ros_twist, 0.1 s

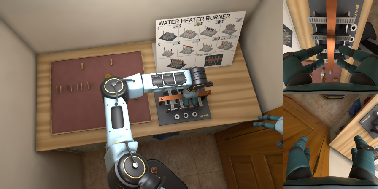R 547 -77 241, 0 0 -100, 0 100 0, 112, tips 19 -66 131, 19 66 131, -19 66 131, -19 -66 131. L 480 279 134, 3 2 -100, -64 -77 -3, 30, tips 19 23 109, 19 -23 109, -19 -23 109, -19 23 109. Base. Camera 121 231 1077, 22 20 -95, 67 -74 0

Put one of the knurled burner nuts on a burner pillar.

right_twist: {linear: {x: 0.000, y: 0.000, z: 0.000}, angular: {x: 0.00, y: 0.00, z: 0.00}}
right_gripper: {position: 0.112}
right_thumb: {thumb_x: 0.000, thumb_y: 0.000, thumb_z: 0.000}
right_index: {index_x: 0.000, index_y: 0.000, index_z: 0.000}
right_middle: {middle_x: 0.000, middle_y: 0.000, middle_z: 0.000}
right_ring: {ring_x: 0.000, ring_y: 0.000, ring_z: 0.000}
left_twist: {linear: {x: 0.000, y: 0.000, z: 0.000}, angular: {x: 0.00, y: 0.00, z: 0.00}}
left_gripper: {position: 0.030}
left_thumb: {thumb_x: 0.000, thumb_y: 0.000, thumb_z: 0.000}
left_index: {index_x: 0.000, index_y: 0.000, index_z: 0.000}
left_middle: {middle_x: 0.000, middle_y: 0.000, middle_z: 0.000}
left_ring: {ring_x: 0.000, ring_y: 0.000, ring_z: 0.000}
cmd_vel: {linear: {x: 0.000, y: 0.000}, angular: {z: 0.00}}
